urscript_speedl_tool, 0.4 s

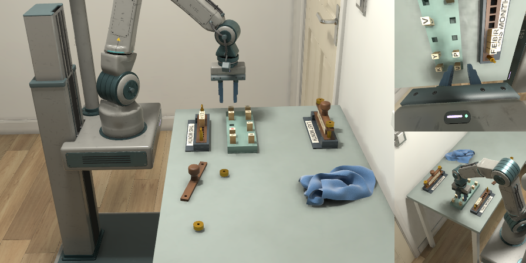R 72 725 1606, -1 100 0, -100 -1 3, 34. Camera 1594, -2 47 88, 100 4 0

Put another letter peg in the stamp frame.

speedl(in_tool([-0.014, -0.016, 0.029, 0.00, 0.00, 0.00]), a=5)
rq_move(176)
